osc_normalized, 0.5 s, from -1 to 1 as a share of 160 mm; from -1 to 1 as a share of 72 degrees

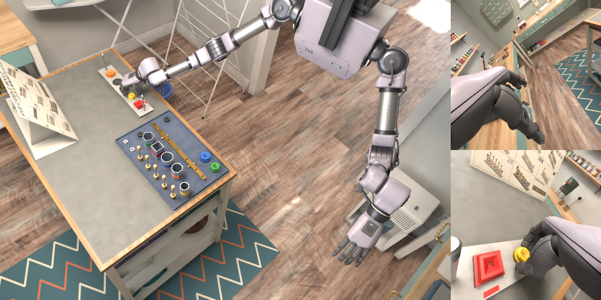R 463 -735 33, -1 -5 -100, 57 -82 4, 34, tips 15 21 124, 22 69 125, 5 70 125, -12 43 56, -28 40 51. L 592 425 293, 0 0 -100, -100 0 0, 96, tips 15 12 123, 26 -105 124, 5 -106 125, -16 -106 122, -40 -102 103. Base. Camera 1174 277 1292, -49 -29 -82, -61 78 9

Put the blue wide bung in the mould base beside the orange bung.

[-0.004, -0.002, 0.190, 0.000, 0.000, 0.000, 0.16, 0.000, 0.015, 0.000, -0.002, -0.001, 0.001, 0.000, 0.000, 0.000, 0.003, -0.013, 0.047, 0.003, -0.007, 0.040, 0.000, 0.000, 0.000, 0.000, 0.000, 0.000, -1.00, 0.000, 0.000, 0.000, 0.000, 0.000, 0.000, 0.000, 0.000, 0.000, 0.000, 0.000, 0.000, 0.000, 0.000, 0.000, 0.000, 0.000, 0.000]
